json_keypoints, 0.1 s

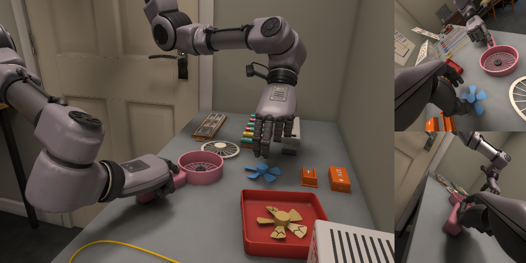R 424 6 7, -3 45 -89, 2 89 45, 0, tips 32 80 91, 26 110 121, 5 41 64, -11 38 58, -27 36 54. L 526 229 72, 0 0 -100, -35 94 0, 48, tips 15 -15 124, 23 -78 126, 5 -78 125, -11 -40 66, -27 -38 59. Base. Camera 807 -284 343, -64 67 -38, 73 69 0
{"right": {"points": [428.1, -47.6, 114.4, 424.0, -2.7, 2.8, 424.3, 15.2, 11.7], "thumb": [32.4, 79.7, 91.3], "index": [26.5, 110.3, 121.4], "middle": [5.0, 40.6, 63.7], "ring": [-11.3, 37.9, 58.3], "little": [-26.9, 36.4, 54.0]}, "left": {"points": [525.2, 229.2, 191.5, 513.7, 261.2, 71.5, 537.4, 197.3, 71.5], "thumb": [15.2, -15.1, 124.3], "index": [23.3, -78.2, 125.6], "middle": [5.0, -78.4, 125.2], "ring": [-11.3, -39.8, 66.0], "little": [-27.1, -37.9, 59.2]}, "base": [0.0, 0.0, 0.000]}

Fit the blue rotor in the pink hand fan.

{"right": {"points": [426.0, -47.5, 107.2, 422.3, -3.6, -4.9, 422.7, 14.4, 3.9], "thumb": [32.3, 68.9, 102.8], "index": [26.9, 109.4, 121.4], "middle": [5.0, 40.6, 63.6], "ring": [-11.1, 38.0, 58.2], "little": [-26.6, 36.4, 53.9]}, "left": {"points": [525.3, 229.4, 188.9, 513.7, 260.7, 68.9, 537.3, 197.8, 69.0], "thumb": [15.1, -17.1, 124.3], "index": [23.4, -76.3, 125.6], "middle": [5.0, -77.8, 125.1], "ring": [-11.4, -40.1, 65.7], "little": [-27.4, -37.8, 59.3]}, "base": [-0.1, -0.1, 0.000]}
